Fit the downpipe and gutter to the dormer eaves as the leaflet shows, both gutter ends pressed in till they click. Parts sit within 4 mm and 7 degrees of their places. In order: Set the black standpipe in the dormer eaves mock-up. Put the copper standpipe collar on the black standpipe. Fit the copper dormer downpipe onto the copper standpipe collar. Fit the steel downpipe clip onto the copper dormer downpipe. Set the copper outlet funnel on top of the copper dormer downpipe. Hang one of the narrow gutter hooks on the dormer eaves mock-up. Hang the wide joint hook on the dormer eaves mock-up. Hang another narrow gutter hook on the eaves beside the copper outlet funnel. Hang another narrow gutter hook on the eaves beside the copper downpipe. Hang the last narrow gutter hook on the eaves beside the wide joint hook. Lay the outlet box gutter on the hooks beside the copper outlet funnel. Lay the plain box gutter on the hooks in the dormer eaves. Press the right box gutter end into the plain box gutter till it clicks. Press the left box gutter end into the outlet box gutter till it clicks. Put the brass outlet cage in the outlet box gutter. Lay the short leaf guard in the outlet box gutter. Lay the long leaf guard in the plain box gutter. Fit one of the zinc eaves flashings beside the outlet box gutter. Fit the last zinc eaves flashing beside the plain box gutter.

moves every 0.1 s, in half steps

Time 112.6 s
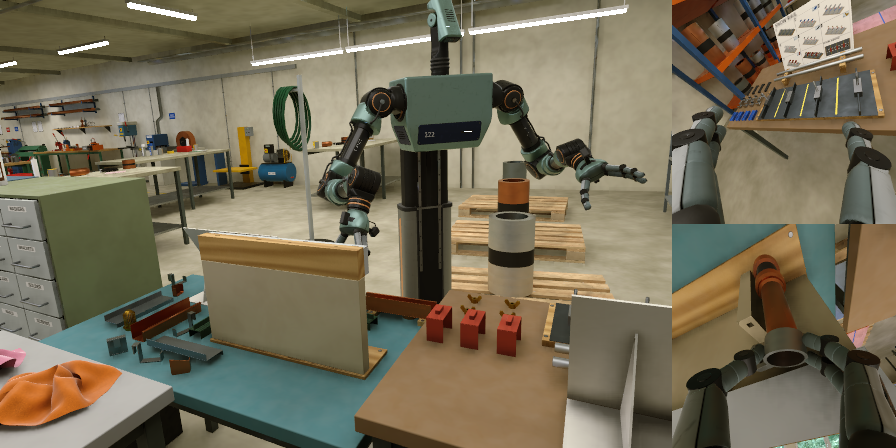C514 R499595516471585456566484427040t500472645i512527646m488530646e495561618 L686565551504539408416552518126t500575645i512426647m488426647e695559682

R503500499507500513500
R502502501506500510500
R501500503503500506500
hold
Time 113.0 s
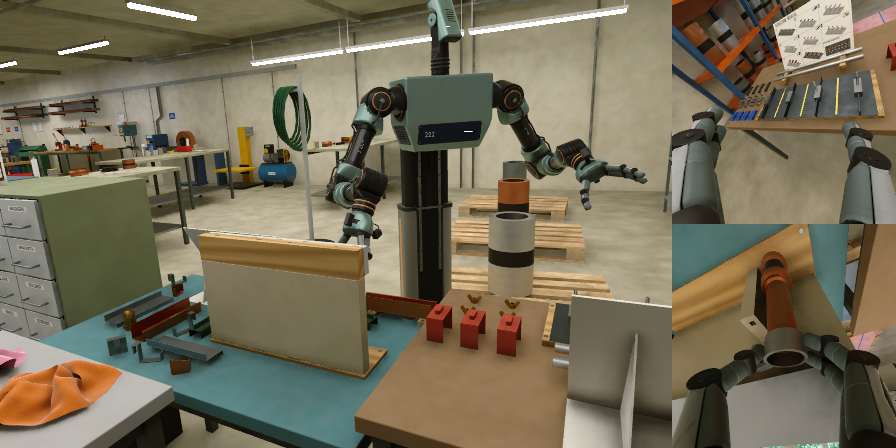C514 R499596516465584459567492426040t500472645i512527646m488530646e501563615 L686565551504539408416551518126t500575645i512426647m488426647e695559682

hold
R501502503503502504500
R502506501505504507500
R503514499505512507500
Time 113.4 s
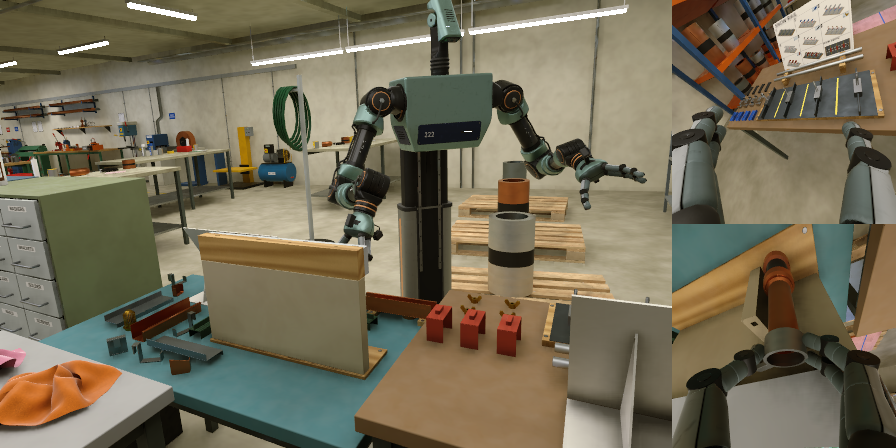C514 R499596516462584462566496425040t500472645i512527646m488530646e504564614 L686565551504539408416552518126t500575645i512426647m488426647e695559682

R503520499503520506500
R503522499502528505500
R502522501501532503500
R502522501500534500500
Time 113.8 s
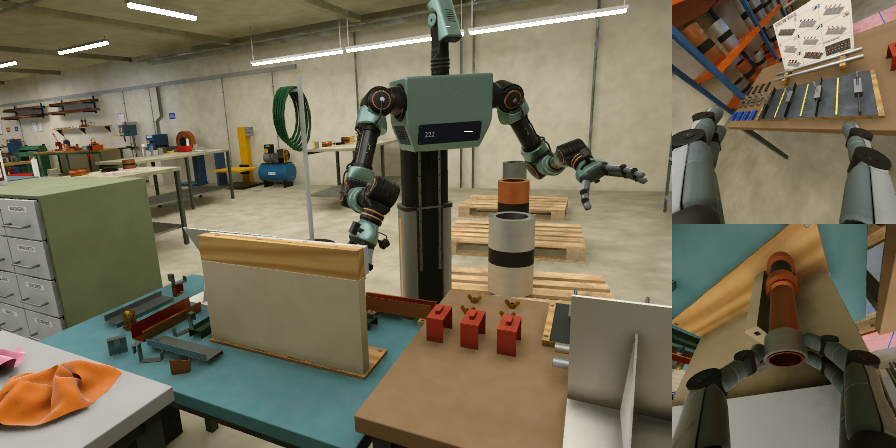C514 R499601516453583471552499414040t500472645i512527646m488530646e513566610 L686565551504539408416551518126t500575645i512426647m488426647e695559682

R500522500498532499500
R500522500500524500500
R502522501500514500500
R499516502
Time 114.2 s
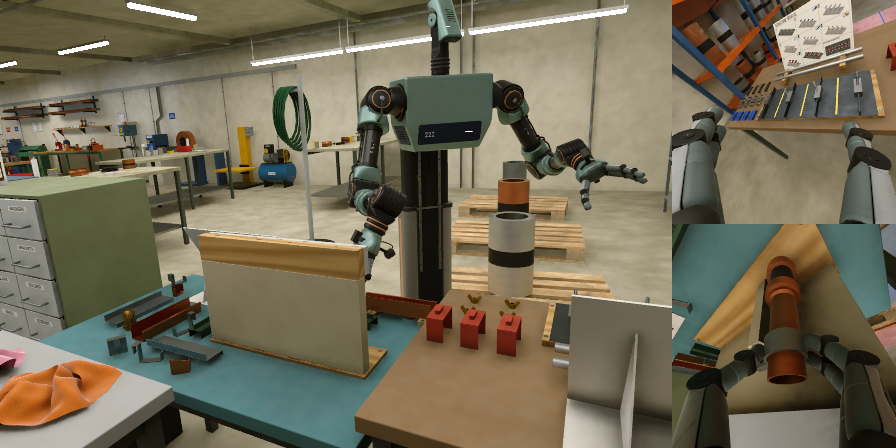C514 R499606516449584480536499407040t500472645i512527646m488530646e518566606 L686565551504539408416552518126t500575645i512426647m488426647e695559682

R499514502
R498516504
R501518503
R501520503
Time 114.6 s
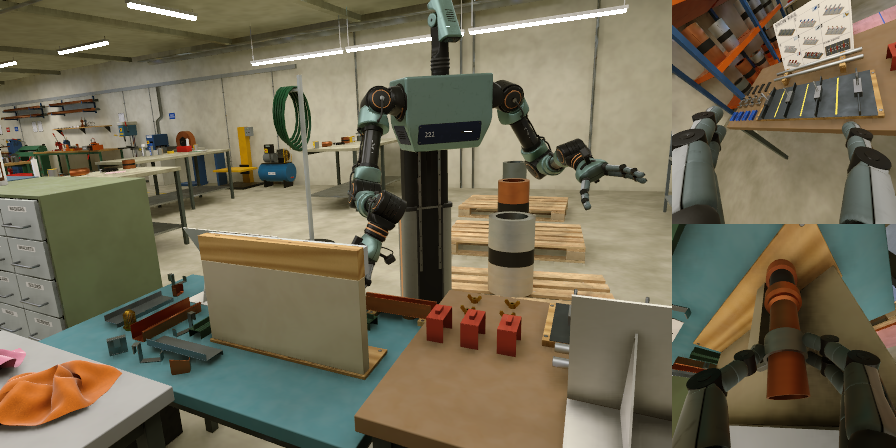C514 R499610516449584480535499406040t500472645i512527646m488530646e519566607 L686565551504539408416552518126t500575645i512426647m488426647e695559682

R499518502
R499510502
hold
hold
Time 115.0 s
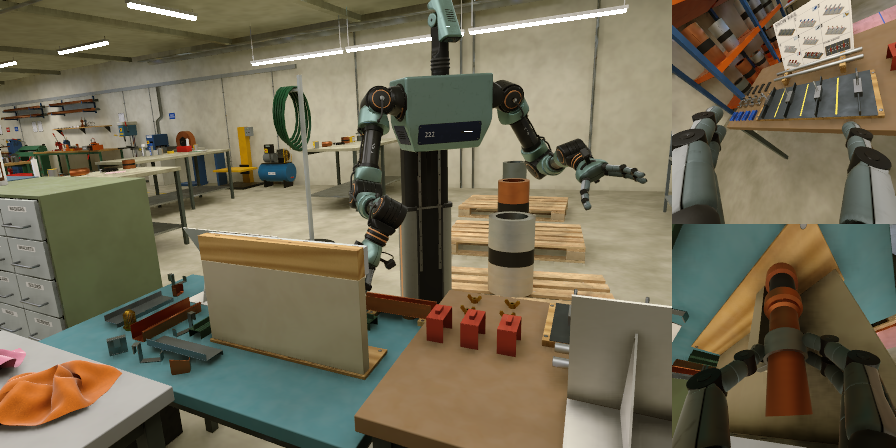C514 R499613516449584480535499407040t500472645i512527646m488530646e519566607 L686565551504539408416552518126t500575645i512426647m488426647e695559682

R499500502t500519494i500485496m500483495
Rt500506499i500495499m500494499
R499498502t500499500i500501500m500501500
Rt500498500i500502500m500502500
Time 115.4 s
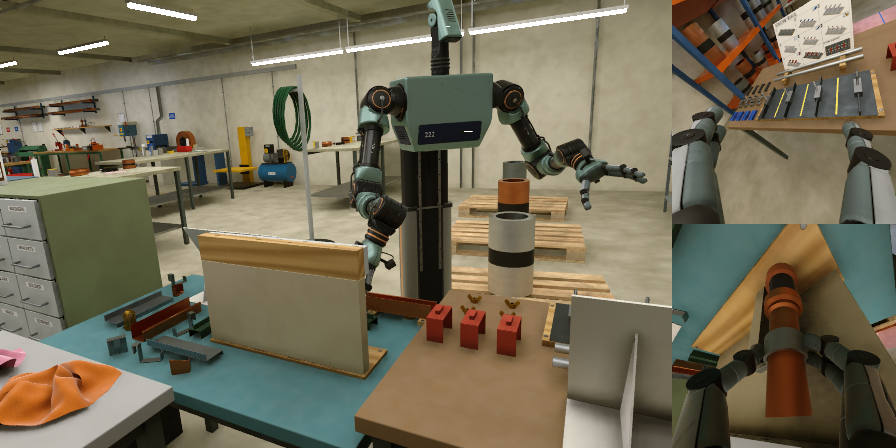C514 R499613516449583480535499407042t500470645i512528646m488531646e519566607 L686565551504539408416551518126t500575645i512426647m488426647e695559682

Rt500497500i500503500m500503500
Rt500496500i500504500m500504500
Rt500490500i500511500m500509500
Ri500509500
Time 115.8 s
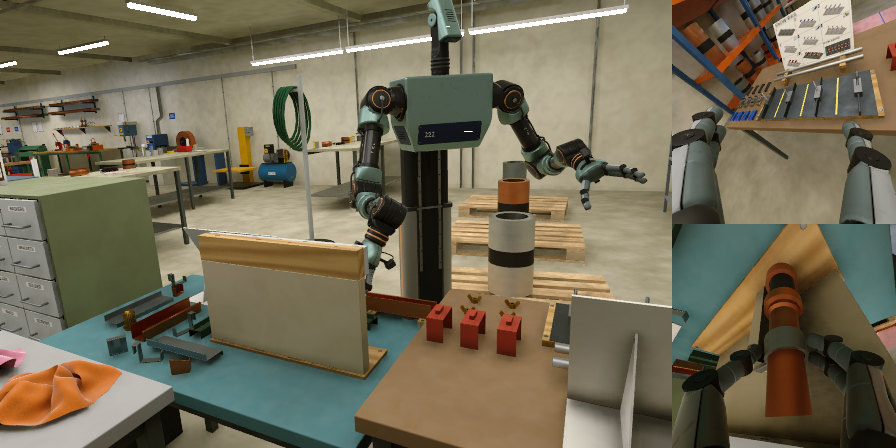C514 R499613516449584480535499407048t500467645i512531646m488534647e519566607 L686565551504539408416552518126t500575645i512426647m488426647e695559682

Rm500504500
hold
R501496503
R510484507
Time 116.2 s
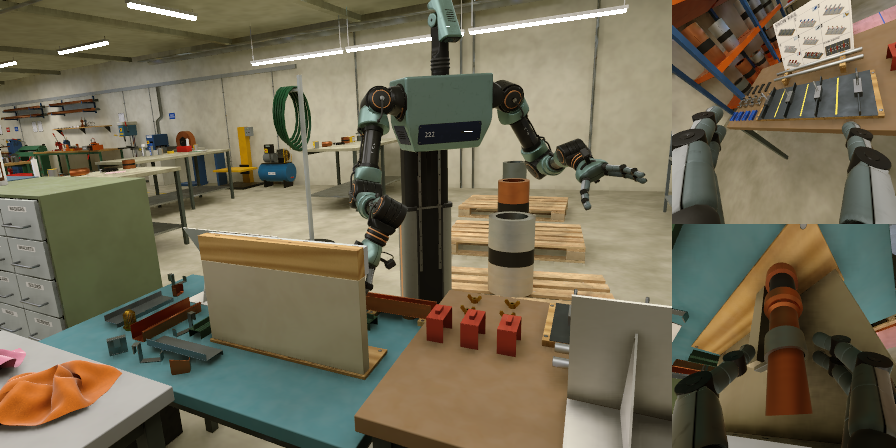C514 R500613516449584480535499407063t500459645i512539646m488540647e519566607 L686565551504539408416552518126t500575645i512426647m488426647e695559682

R521470516
R530454520
R535446523
R536448521
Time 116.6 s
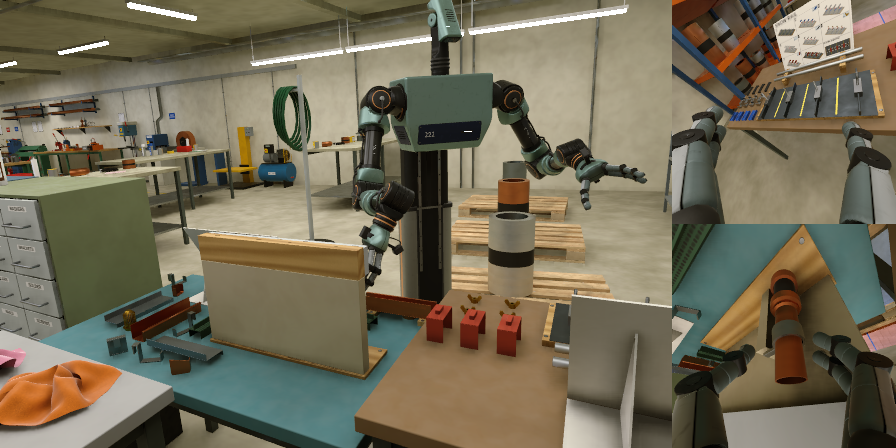C514 R506603520449584479536498407063t500459645i512539646m488540647e521568609 L686565551504539408416552518126t500575645i512426647m488426647e695559682

R531456518
R520468513
R513478509
hold
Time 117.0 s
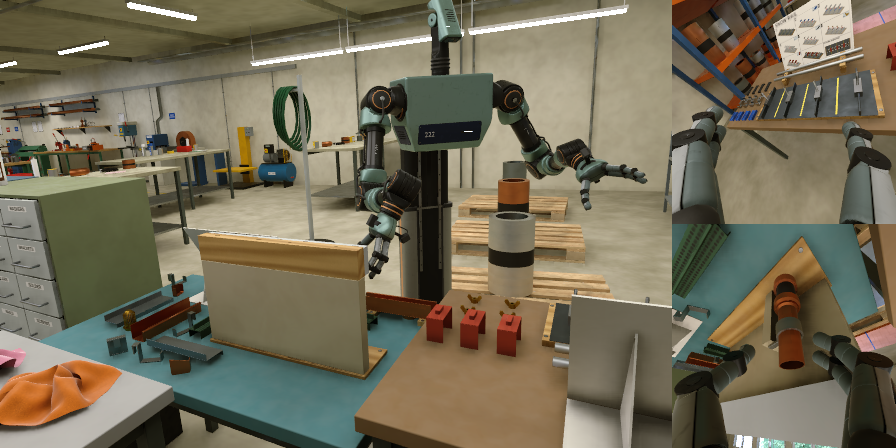C514 R510597522449584479536499407063t500459645i512539646m488540647e525569610 L686565551504539408416551518126t500575645i512426647m488426647e695559682

R501496503
hold
hold
R507504529498506495500t500494500i500506500m500505500
R513510557498512490500
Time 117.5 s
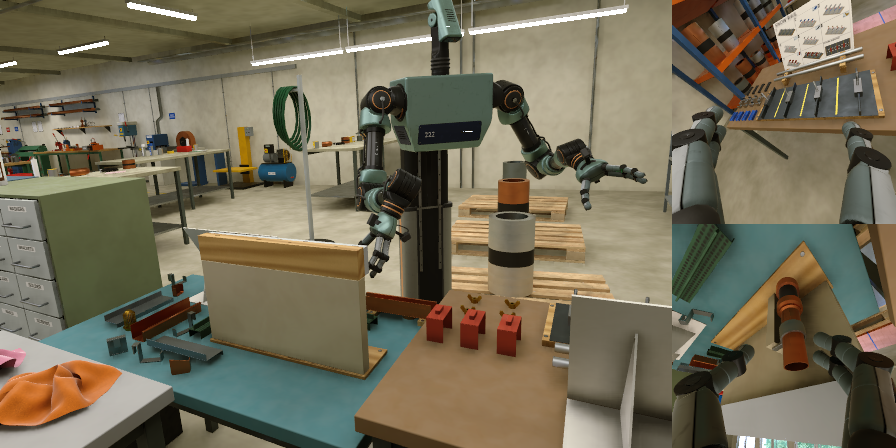C514 R511598526450585481533497406067t500457645i512542646m488542647e525569611 L686565551504539408416551518126t500575645i512426647m488426647e695559682

R501522584497514489500t500495500m500505500
R484530600498516490500
R466536608499514493500
R453536606501514494500
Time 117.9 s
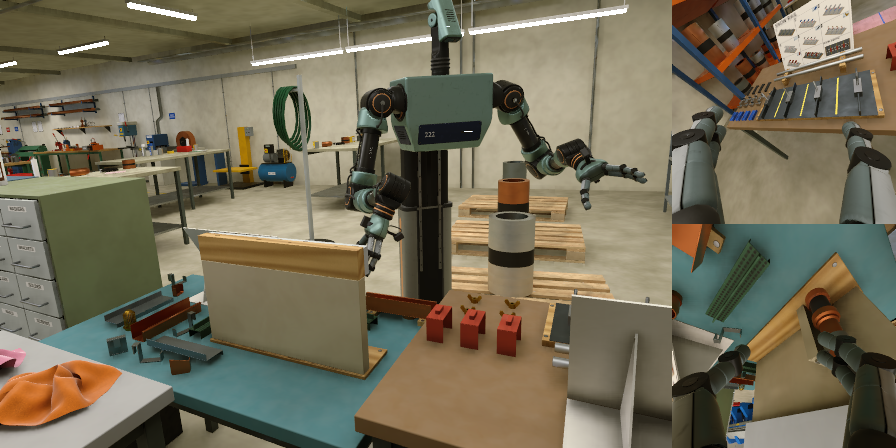C514 R508605546454587484523494403074t500453645i512545646m488545647e516572627 L686565551504539408416552518126t500575645i512426647m488426647e695559682

R446538607503516495500
R446538603504520493500
R448544604506528489500
R454548600507538488500
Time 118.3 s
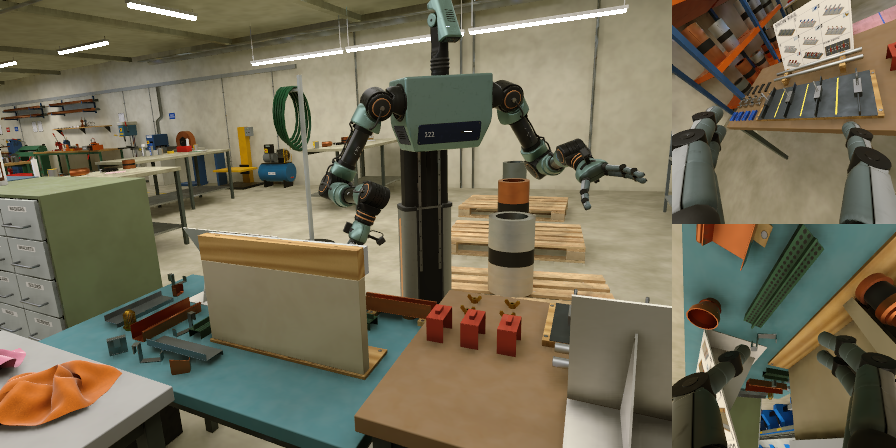C514 R497614567457590494506496400074t500453645i512545646m488545647e495564643 L686565551504539408416552518126t500575645i512426647m488426647e695559682

R458554602507546488500
R463554600503550490500
R467552602501550494500
R471546602502548496500
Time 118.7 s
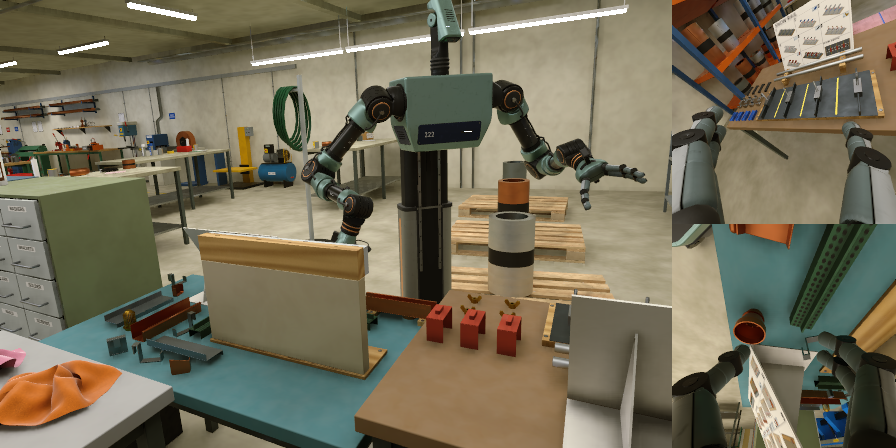C514 R489625589463593510471499404074t500453645i512545646m488545647e480552652 L686565551504539408416552518126t500575645i512426647m488426647e695559682

R479534588501540498500
R483524570501532498500
R488516548501522498500
R492508528500514500500
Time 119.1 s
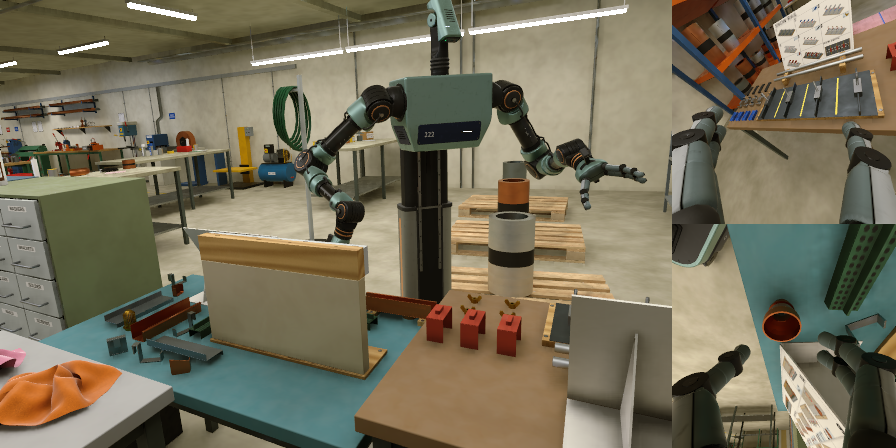C514 R486630602467593517452500412074t500453645i512545646m488545647e474544657 L686565551504539408416552518126t500575645i512426647m488426647e695559682

R497502514
R499500506
hold
hold
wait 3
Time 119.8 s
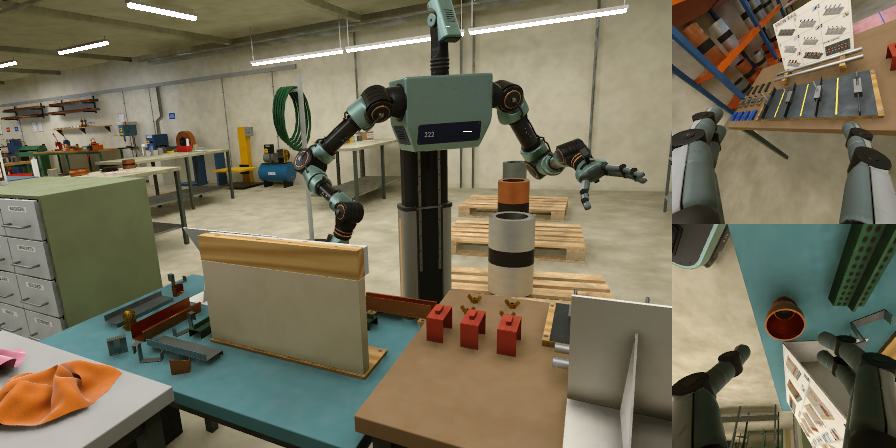C514 R486631603467593518451499413074t500453645i512545646m488545647e474544658 L686565551504539408416552518126t500575645i512426647m488426647e695559682

R501516498t500503500i500498500m500498500
R505534496t500512500i500491500m500492500
R505542498503500499500t500504500i500497500m500498500
R503538499t500513499i500489500m500489500
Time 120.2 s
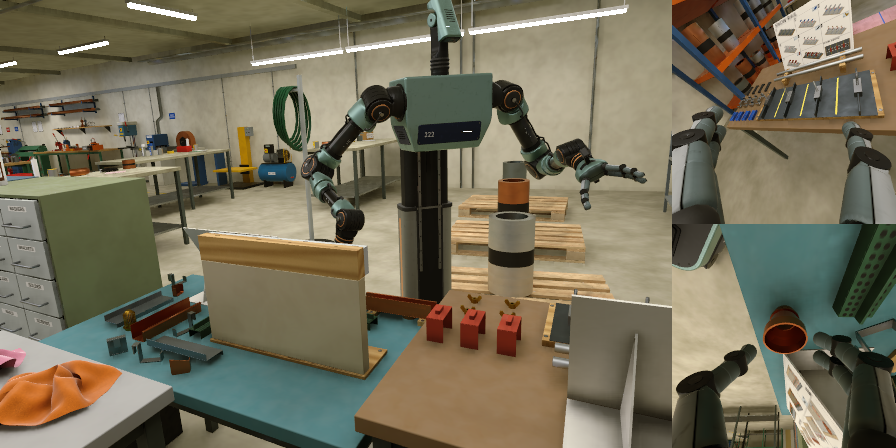C514 R487637603468593519451501413062t500460645i512540646m488541647e480550659 L686565551504539408416552518126t500575645i512426647m488426647e695559682

R502532501500500500500t500497500i500501500m500501500
R502524501m500501500
R501514503
hold
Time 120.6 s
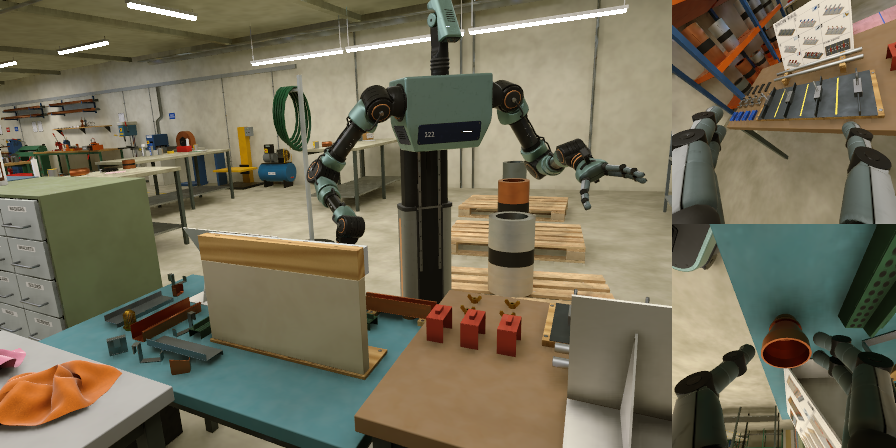C514 R487642602468593519451501413064t500458645i512540646m488541647e484554660 L686565551504539408416552518126t500575645i512426647m488426647e695559682

hold
Rt500504500i500496500m500496500
Rt500505500i500495500m500495500
Rt500505500
Rt500505500i500495500m500495500
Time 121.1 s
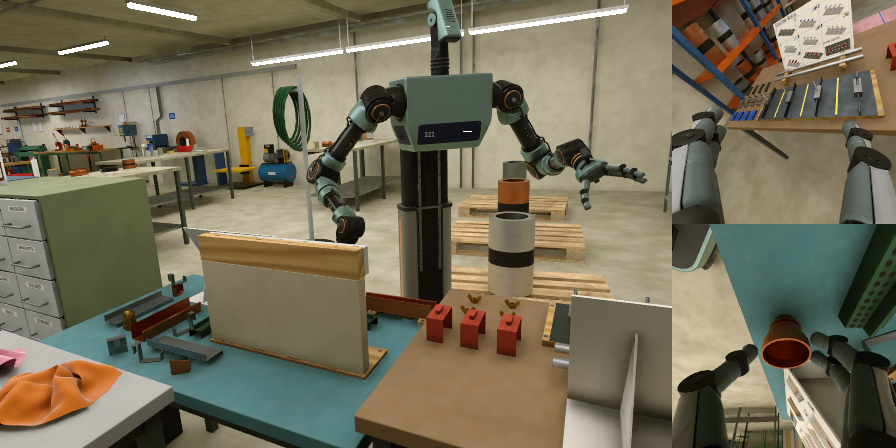C514 R487642602468593519451500413056t500462645i512536646m488537647e484554660 L686565551504539408416552518126t500575645i512426647m488426647e695559682

Rt500505500i500495500m500495500
Rt500505500i500495500m500495500
Rt500505500i500495500m500495500
Rt500501500i500500501m500499500
Rt500510498i500493499m500492499
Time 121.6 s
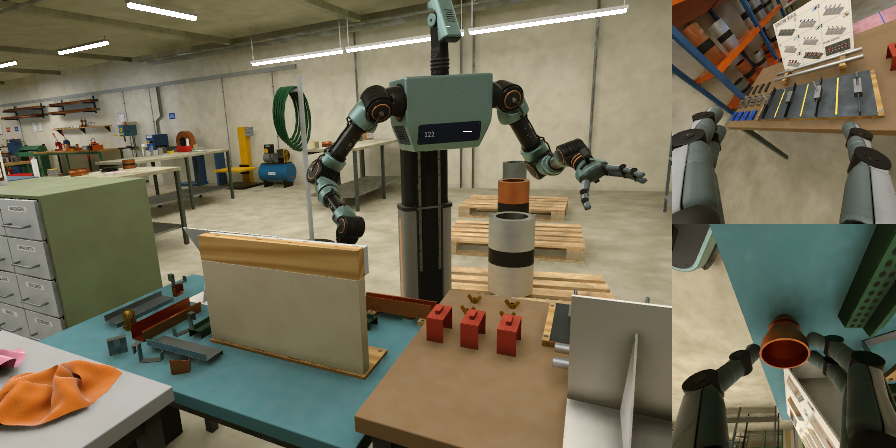C514 R487642602468593519451500413050t500466646i512533647m488534647e484554660 L686565551504539408416552518126t500575645i512426647m488426647e695559682

Rt500520495i500486497m500485497
Rt500527491i500479494m500478494
hold
Rt500527491i500479494m500477494
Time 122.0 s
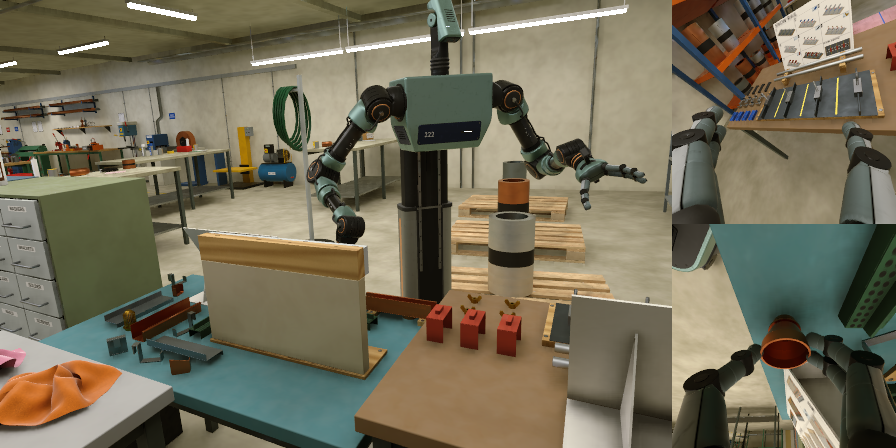C514 R487642602468593519451500413046t500468645i512531646m488533647e484554660 L686565551504539408416552518126t500575645i512426647m488426647e695559682

R500498500t500526491
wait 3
R499498502
R499494502
R499476502
R500458500
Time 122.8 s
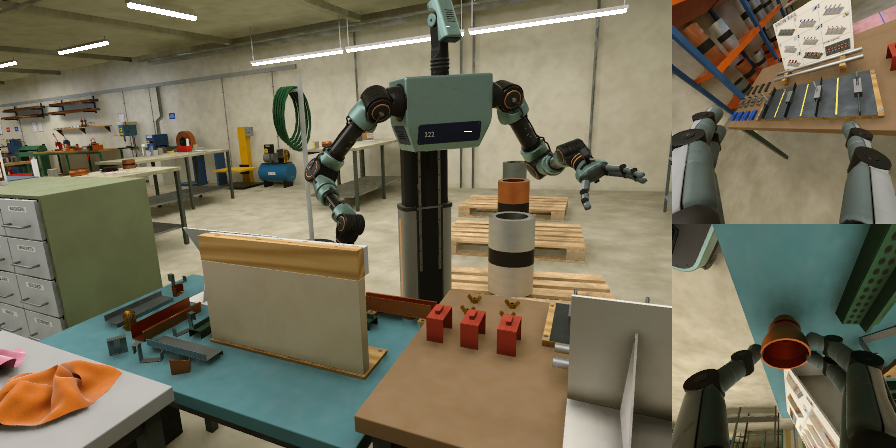C514 R487639602467593519451500413046t500468645i512531646m488533647e483552660 L686565551504539408416552518126t500575645i512426647m488426647e695559682

R499456502
R500466500
R499480502
hold
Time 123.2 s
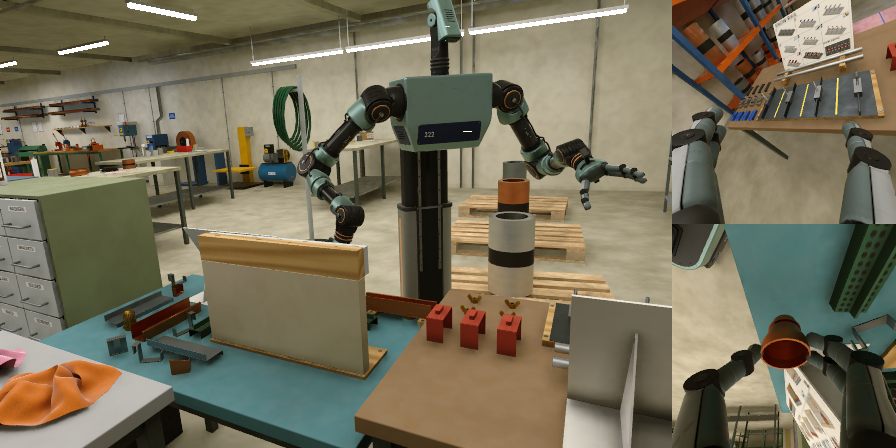C514 R487633602468593519451500413046t500468645i512531646m488533647e477547658 L686565551504539408416552518126t500575645i512426647m488426647e695559682

hold
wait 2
R499486484502494496500
R501470464505488491500
R500448444508478484500
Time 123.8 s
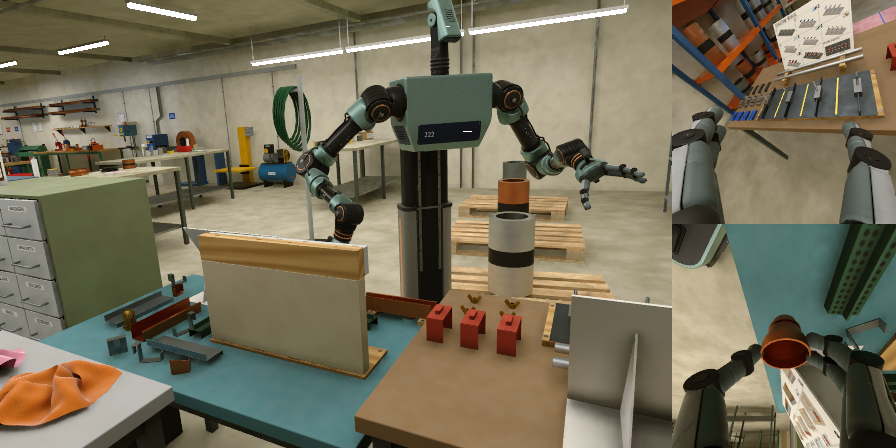C514 R487630599469593519454503411046t500468645i512531646m488533647e475546655 L686565551504539408416552518126t500575645i512426647m488426647e695559682

R500432430510472481500
R501420424508464480500
R505414421505458482500
R511416418500450487500
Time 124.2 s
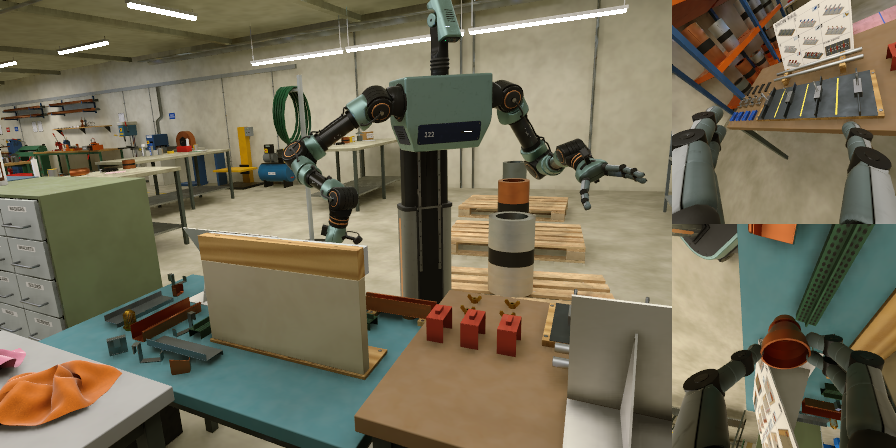C514 R487615583477596518479513403046t500468645i512531646m488533647e465534639 L686565551504539408416552518126t500575645i512426647m488426647e695559682

R516422414492444494500
R520438411483438502500
R520444406475436509500
R519440408479440514500
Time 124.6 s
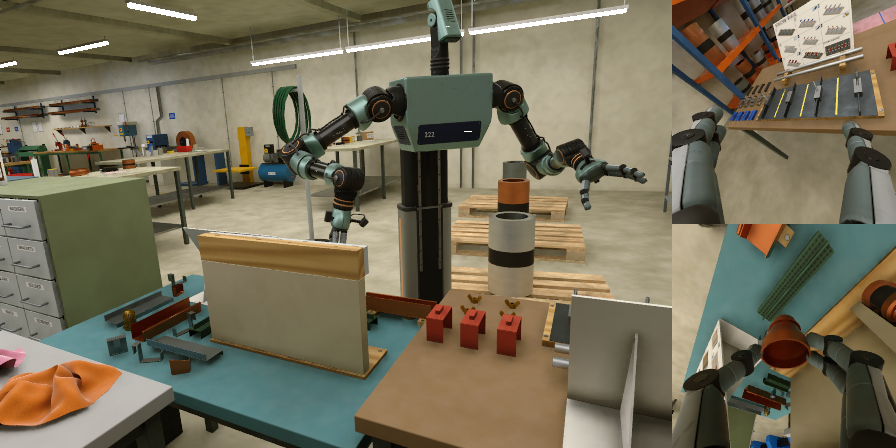C514 R491602564474596498521504402046t500468645i512531646m488533647e465534633 L686565551504539408416552518126t500575645i512426647m488426647e695559682

R515426411486442513500
R512414421502442505500
R510410429510444498500
R519430422502444501500
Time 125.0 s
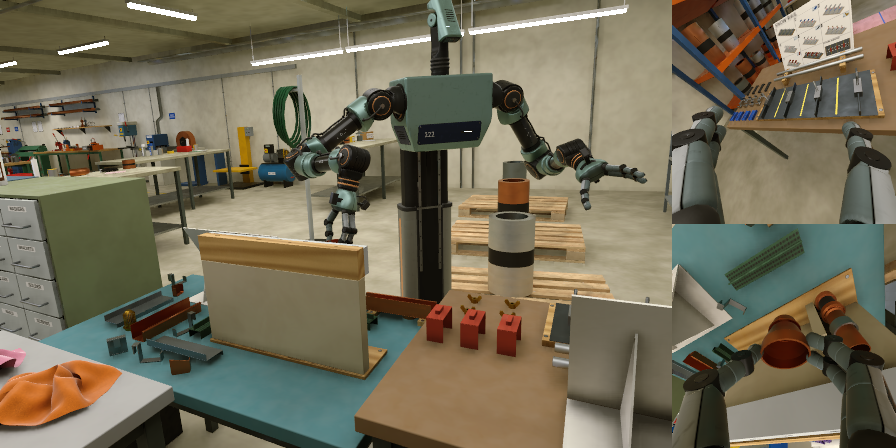C514 R493587548472595485555503416046t500468645i512531646m488533647e469538623 L686565551504539408416552518126t500575645i512426647m488426647e695559682

R530456412488442505500
R538484414477450510500
R535500424469464516500
R524512436470476518500
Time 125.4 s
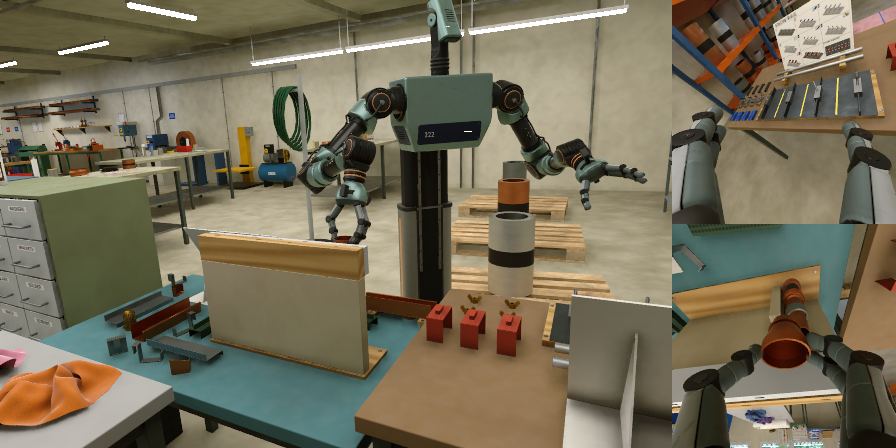C514 R500580528476590464583499444046t500468645i512531646m488533647e481550617 L686565551504539408416552518126t500575645i512426647m488426647e695559682

R510516447475484518500
R494518465485492512500
R484514483
R487510495
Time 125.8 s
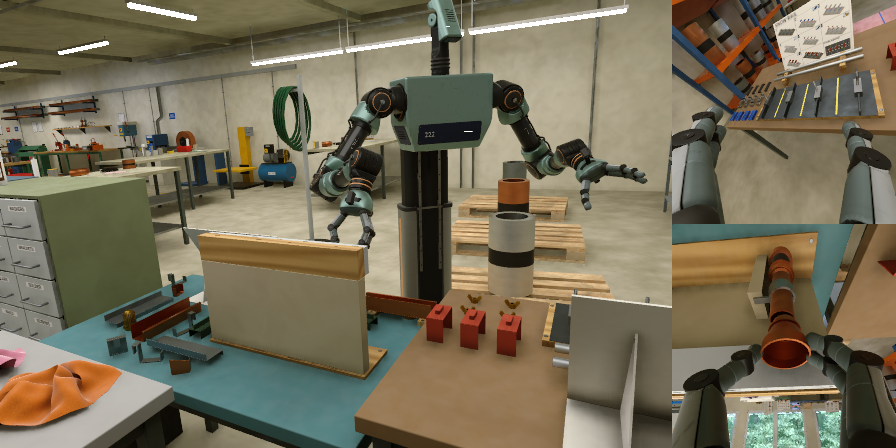C514 R500583519472583452587501450046t500468645i512531646m488533647e489557618 L686565551504539408416551518126t500575645i512426647m488426647e695559682

hold
hold
hold
hold
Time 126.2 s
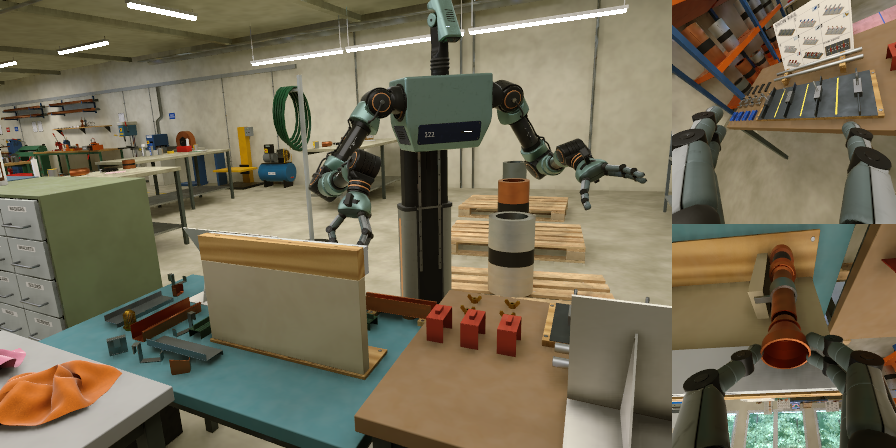C514 R500583519472583452587500450046t500468645i512531646m488533647e488557618 L686565551504539408416552518126t500575645i512426647m488426647e695559682

hold
hold
R497504501499498502500
R495508497497496501500
R496510498
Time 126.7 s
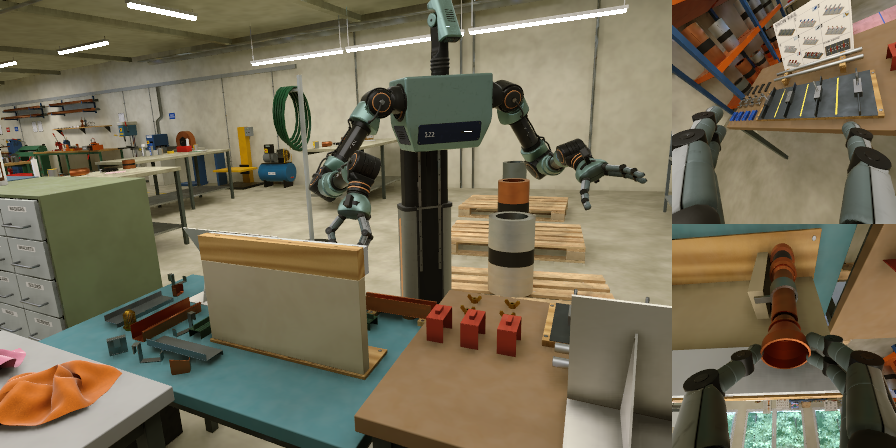C514 R499585518472583451587500451046t500468645i512531646m488533647e488557619 L686565551504539408416552518126t500575645i512426647m488426647e695559682

R498508499
R503504504
R503500506
R502498505503498499500
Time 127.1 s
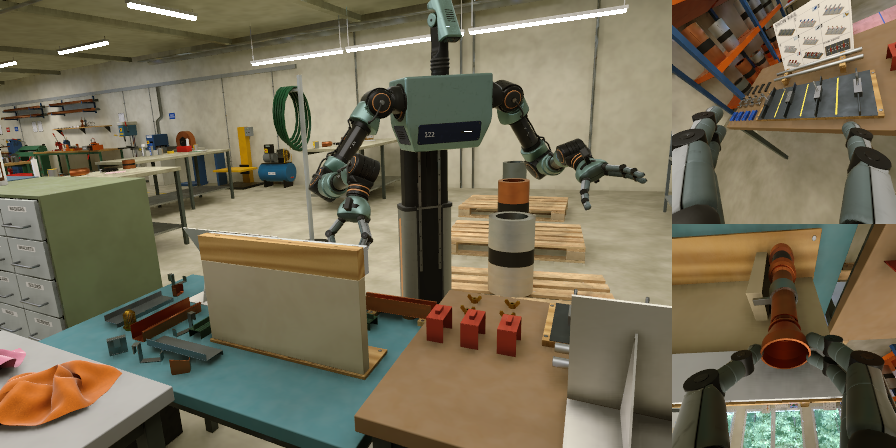C514 R499586518473583451588500452046t500468645i512531646m488533647e488557620 L686565551504539408416552518126t500575645i512426647m488426647e695559682

R501500503504498497500
R498500499507500495500
R497500496510502494500
R496500495513500493500
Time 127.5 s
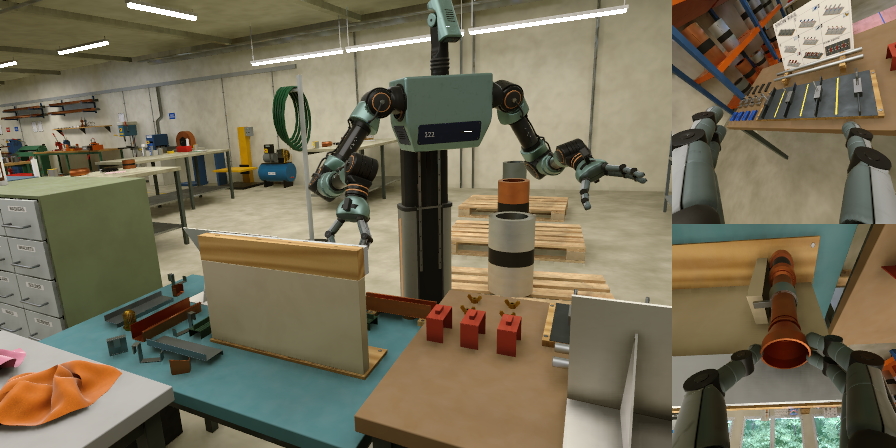C514 R499586518475585454588500452046t500468645i512531646m488533647e488556617 L686565551504539408416552518126t500575645i512426647m488426647e695559682

R496500495513500493500
R495500497510500494500
R499500497506500497500
hold
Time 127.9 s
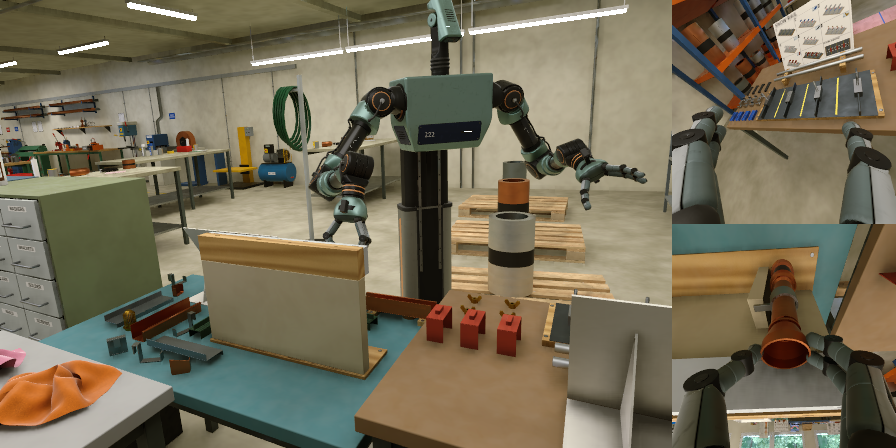C514 R498587517479590461588500452046t500468645i512531646m488533647e489555613 L686565551504539408416552518126t500575645i512426647m488426647e695559682

hold
R499498502500500500500
hold
hold
R500500500504500497500
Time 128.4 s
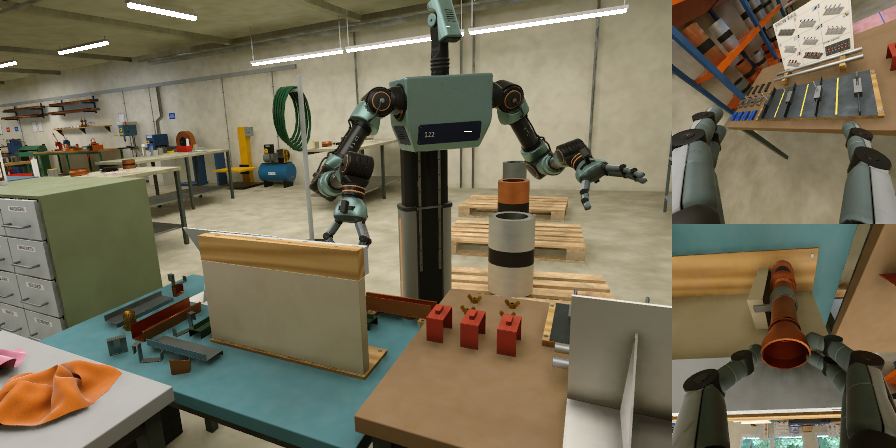C514 R499587517479590462588500452046t500468645i512531646m488533647e489555613 L686565551504539408416552518126t500575645i512426647m488426647e695559682

R498502499506500497500
R496506498507500495500
R496510498506500497500
R498506499
